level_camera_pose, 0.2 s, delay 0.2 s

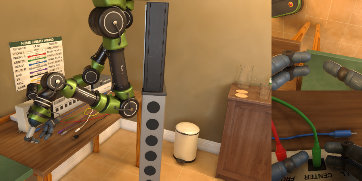R -587 690 1313, -12 99 -4, -36 -9 -93, 23, tips 0 -21 129, 12 19 130, -12 20 131. L -352 483 762, -11 99 7, -36 2 -93, 18, tips 0 18 129, 12 -17 131, -12 -17 131. Base. Camera 726, 1 33 94, 100 -3 0
R353672578488599496464491407023t500500500i500500500m500500500 L412621441489599507464502407018t500500500i500500500m500500500 B500500500

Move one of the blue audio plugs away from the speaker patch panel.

R355667576487599496465491407023t500499500
